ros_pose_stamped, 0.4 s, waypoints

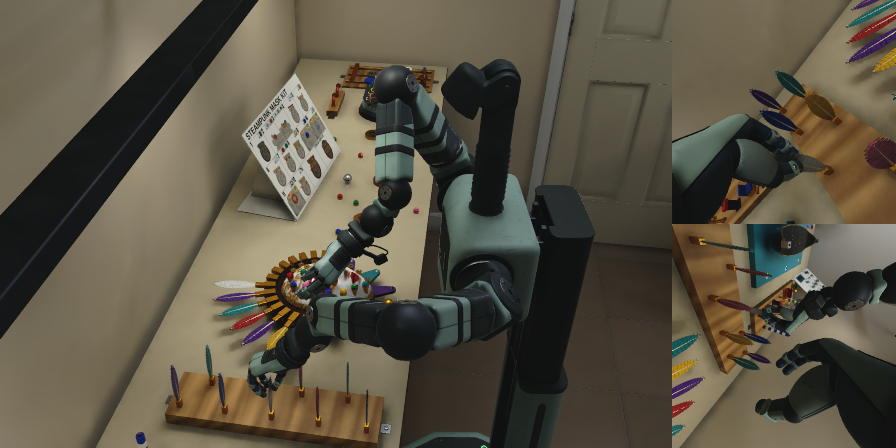R 419 50 246, 75 -19 -64, 25 97 1, 44, tips 13 11 105, 20 67 106, 5 68 105, -9 33 56. L 487 225 131, 1 0 -100, -99 15 -1, 5, tips 13 -29 104, 18 -45 105, 4 -49 105, -10 -45 102. Base. Camera 314 1204 1249, 3 -81 -59, -100 -2 -1
right_pose: {position: {x: 0.4193, y: 0.0496, z: 0.2457}, orientation: {x: 0.117, y: 0.898, z: -0.051, w: 0.422}}
right_gripper: {position: 0.0440}
right_thumb: {thumb_x: 0.0128, thumb_y: 0.0108, thumb_z: 0.1048}
right_index: {index_x: 0.0196, index_y: 0.0670, index_z: 0.1055}
right_middle: {middle_x: 0.0052, middle_y: 0.0677, middle_z: 0.1054}
right_ring: {ring_x: -0.0086, ring_y: 0.0334, ring_z: 0.0556}
left_pose: {position: {x: 0.4874, y: 0.2248, z: 0.1315}, orientation: {x: -0.652, y: 0.759, z: -0.004, w: 0.004}}
left_gripper: {position: 0.0049}
left_thumb: {thumb_x: 0.0130, thumb_y: -0.0292, thumb_z: 0.1042}
left_index: {index_x: 0.0176, index_y: -0.0448, index_z: 0.1055}
left_middle: {middle_x: 0.0036, middle_y: -0.0486, middle_z: 0.1050}
left_ring: {ring_x: -0.0105, ring_y: -0.0446, ring_z: 0.1024}
base: {forward: 0.0000, left: 0.0000, turn_left: 0.000}

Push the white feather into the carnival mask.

right_pose: {position: {x: 0.4191, y: 0.0494, z: 0.2449}, orientation: {x: 0.121, y: 0.899, z: -0.053, w: 0.418}}
right_gripper: {position: 0.0445}
right_thumb: {thumb_x: 0.0128, thumb_y: 0.0103, thumb_z: 0.1047}
right_index: {index_x: 0.0196, index_y: 0.0662, index_z: 0.1055}
right_middle: {middle_x: 0.0053, middle_y: 0.0679, middle_z: 0.1053}
right_ring: {ring_x: -0.0086, ring_y: 0.0343, ring_z: 0.0555}
left_pose: {position: {x: 0.4874, y: 0.2248, z: 0.1375}, orientation: {x: -0.652, y: 0.758, z: -0.004, w: 0.004}}
left_gripper: {position: 0.0005}
left_thumb: {thumb_x: 0.0129, thumb_y: -0.0308, thumb_z: 0.1042}
left_index: {index_x: 0.0177, index_y: -0.0407, index_z: 0.1052}
left_middle: {middle_x: 0.0036, middle_y: -0.0434, middle_z: 0.1046}
left_ring: {ring_x: -0.0104, ring_y: -0.0405, ring_z: 0.1024}
base: {forward: -0.0003, left: -0.0004, turn_left: 0.000}
